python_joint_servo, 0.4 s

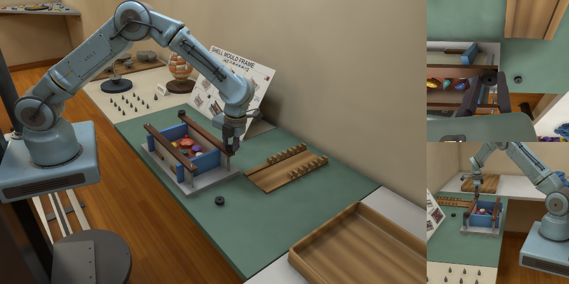R joints 14 48 -17 83 1 61 98, 603 -244 124, 1 2 -100, 47 -88 -2, 29. Torso joints 509. Base. Camera 265 -961 657, 29 78 -55, 94 -35 0
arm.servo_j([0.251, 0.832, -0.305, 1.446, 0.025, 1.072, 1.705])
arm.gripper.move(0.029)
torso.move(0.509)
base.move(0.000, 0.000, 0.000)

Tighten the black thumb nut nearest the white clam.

arm.servo_j([0.179, 0.850, -0.444, 1.468, 0.131, 1.089, 2.054])
arm.gripper.move(0.000)
